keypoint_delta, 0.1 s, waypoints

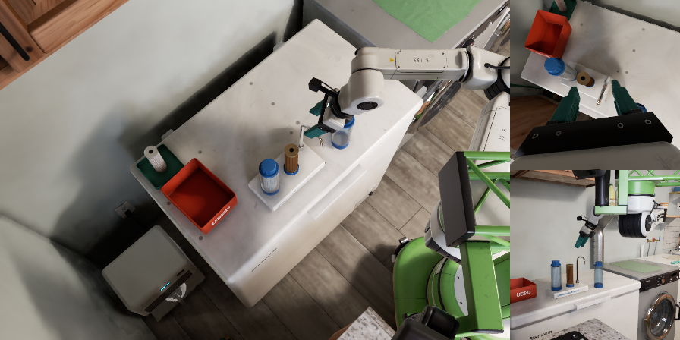R 86 1071 591, -49 86 14, 26 -1 96, 59. Base. Camera 2204, -6 92 39, 100 7 0

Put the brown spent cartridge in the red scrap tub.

R479507467476485527497487519 B500500500
